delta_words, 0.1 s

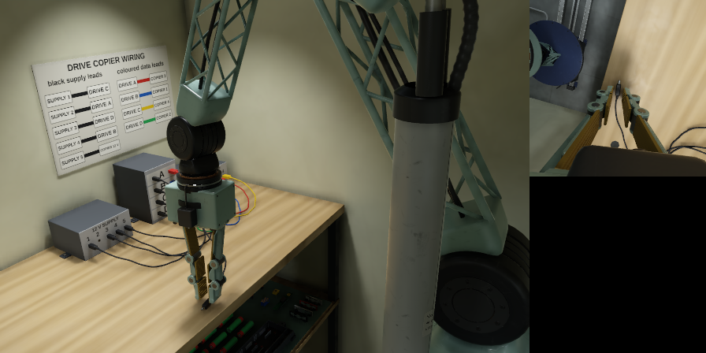R -153 573 804, -3 100 -7, -91 1 42, 22. Base. Camera 613, -2 37 93, 100 5 0

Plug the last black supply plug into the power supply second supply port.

R down 13 tipaway 0 close 1 B500500500
